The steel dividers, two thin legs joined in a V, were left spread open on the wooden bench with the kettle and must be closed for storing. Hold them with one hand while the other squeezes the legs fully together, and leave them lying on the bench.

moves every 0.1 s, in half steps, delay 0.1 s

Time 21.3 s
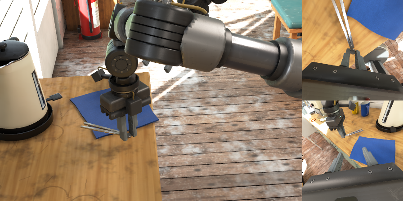C532 R498655540449550430419500559059e595614607 L481678493500600500578500563016e502584440

L502540495500482500500
L501534497
L500524500
L501514502e500496504
L500506500501500502500e502492504
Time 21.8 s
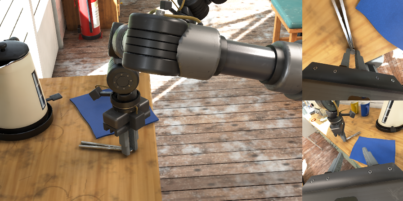C532 R498655540449550430419500559059e595614607 L481687491500600500568500573016e500589440

hold
hold
hold
L500500500500500500510
hold
hold
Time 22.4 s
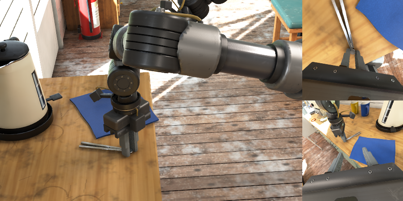C532 R498655540449550430419500559059e595614607 L481688491500600500568500573022e500588441

hold
L502486499500500500534
L503460501
L508428498500500500540
L518400495500500500531
